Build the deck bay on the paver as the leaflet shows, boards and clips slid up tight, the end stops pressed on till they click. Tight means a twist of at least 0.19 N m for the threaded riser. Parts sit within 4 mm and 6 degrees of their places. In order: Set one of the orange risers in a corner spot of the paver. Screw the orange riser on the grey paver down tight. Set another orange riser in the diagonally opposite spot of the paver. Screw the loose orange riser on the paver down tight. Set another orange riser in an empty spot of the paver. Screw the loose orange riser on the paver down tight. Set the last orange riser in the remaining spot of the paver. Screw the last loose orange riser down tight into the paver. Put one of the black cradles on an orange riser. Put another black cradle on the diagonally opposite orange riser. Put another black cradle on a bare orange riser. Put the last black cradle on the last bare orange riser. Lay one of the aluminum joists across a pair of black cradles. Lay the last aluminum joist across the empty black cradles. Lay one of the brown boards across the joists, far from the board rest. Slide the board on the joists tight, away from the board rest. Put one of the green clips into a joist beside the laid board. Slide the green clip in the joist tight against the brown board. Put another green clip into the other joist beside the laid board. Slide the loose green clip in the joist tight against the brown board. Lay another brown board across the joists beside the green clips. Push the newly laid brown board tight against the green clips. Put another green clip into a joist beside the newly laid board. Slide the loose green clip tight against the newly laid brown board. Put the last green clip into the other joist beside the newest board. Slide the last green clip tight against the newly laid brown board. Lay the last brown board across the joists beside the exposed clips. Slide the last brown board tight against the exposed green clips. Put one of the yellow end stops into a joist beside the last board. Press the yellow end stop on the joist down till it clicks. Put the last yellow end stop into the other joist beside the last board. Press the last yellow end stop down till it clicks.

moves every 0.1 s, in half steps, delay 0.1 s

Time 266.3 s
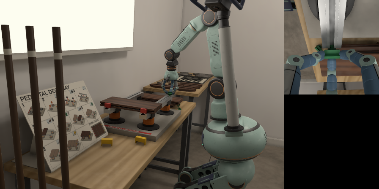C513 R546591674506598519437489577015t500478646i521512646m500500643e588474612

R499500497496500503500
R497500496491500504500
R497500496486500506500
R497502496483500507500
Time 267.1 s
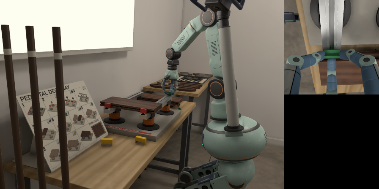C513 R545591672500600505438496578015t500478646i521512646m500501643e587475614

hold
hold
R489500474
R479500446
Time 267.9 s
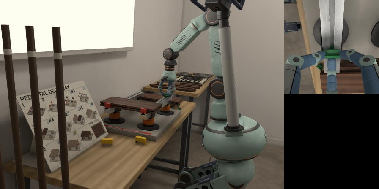C513 R538591653500600505438496578015t500478646i521512646m500501643e592474609

R464500413495500502500
R464500413
R465500412496500503500t501515493i484482489m499499501
R467500413495500502500
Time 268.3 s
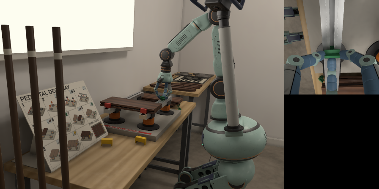C513 R530591634499600503438497578015t500478646i521512646m500501643e594473609

R466500414
R464500413
R464500413495500502500
R466500414
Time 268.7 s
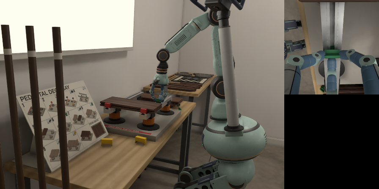C513 R523591615499600502438498578015t500478646i521512646m500501643e591474611

R472500429
R481500447
R488500471
hold
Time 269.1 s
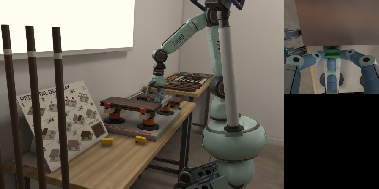C513 R518591603499600501438498578015t500478646i521512646m500501643e587475611

R501500498497500501500
hold
Rt501512495i487489493
Rt500504498i496495498m500499500
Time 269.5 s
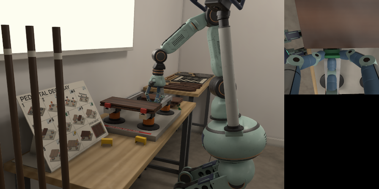C513 R518591603498600500438499578015t500478646i521513646m500501643e587475611

Rt500499500i501500500m499501500
Rt500497500i503501500m497502500
Rt500495500i504502500m495503501
Rt500492500i506502500m478512503
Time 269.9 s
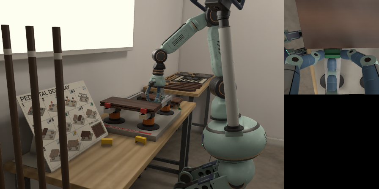C513 R518591603498600500438499578021t500475647i523515647m498502643e587475611

Rt500495500m479511503
Rt500501500i501500500
R499498502t500503500i497498500
R501494507m497502501
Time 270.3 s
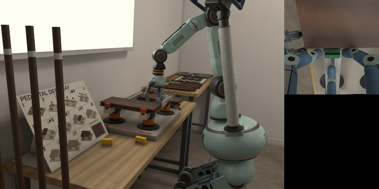C513 R518591603498600500438499578040t500472647i526515647m478513646e588475611

R502490513501500498500
R506488514
R504490514499498497500t500506500i494497500m504497500
Rt500512500i489493500m510494500
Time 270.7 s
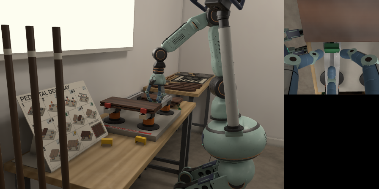C513 R519589606499600500438500578037t500474647i523514647m477513647e589474611

R499498502t500510500i492495500m508495500
Rt500511495i485491492m515492493
Rt500503500i496498499m504498500
Rt500512494i484491491m515491491
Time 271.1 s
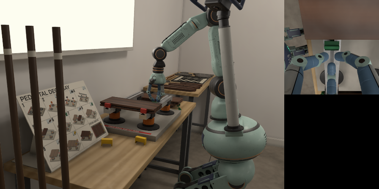C513 R519589606500600500437500578007t500487644i510505643m490506643e589474611

Rt500523486i474485479m526485479
Rt500503499i496498499m504498498
Rt500504499i494497497m507497497
Rt500493503i506504504m494504504
R499500497t500494503i507504504m493504504
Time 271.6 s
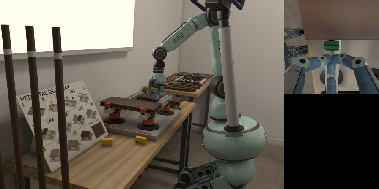C513 R519589606500600500437500578000t500491644i506503643m493503643e589474611

hold
hold
R499500497m499501501
hold
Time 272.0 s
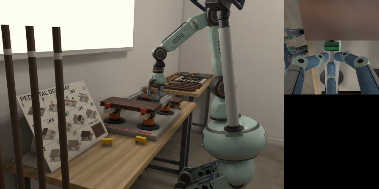C513 R519589606500600500437500578013t500485646i513507646m487507646e589474611

R500504500
R500508500
R500510500
R500510500
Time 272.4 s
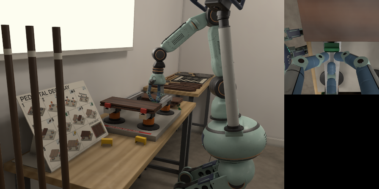C513 R519590606500600500437500578013t500485646i513507646m487507647e588474611

R498508495
R497504489
R495502488
R495502488
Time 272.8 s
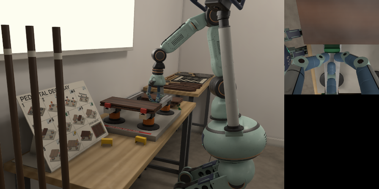C513 R518591604500600500437500578012t500486646i512507646m487507647e587475611

R493502487
R495502488t500498501
R497502492
R498502495t500498502
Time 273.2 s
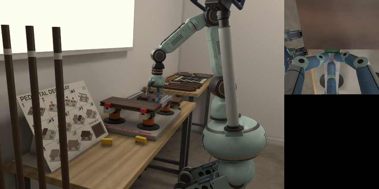C513 R518591602500600500437500578012t500487646i512508646m487507647e586475611

Rt500497502i502499501
hold
R498500499t500496502i503499501
R499482502t500495502
R503464508t500490502i508502501m496503500
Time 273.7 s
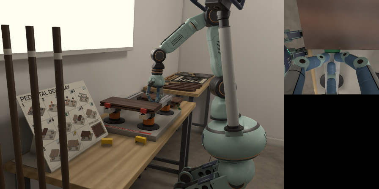C513 R517589602500600500437500578014t500485647i513507647m487507647e587475611

R510462523t500481500i515509500m486509500
R517472541t500485499
R525482556t500491498i509506499
R530488568497500501500
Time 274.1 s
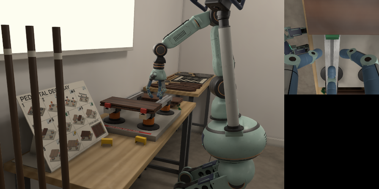C513 R521583611500600499437500578045t500468647i526515647m475515647e595473611

R537494588i501501500m498501500
R544500605499498502500
R547502613499498502500
R548504616498498499500
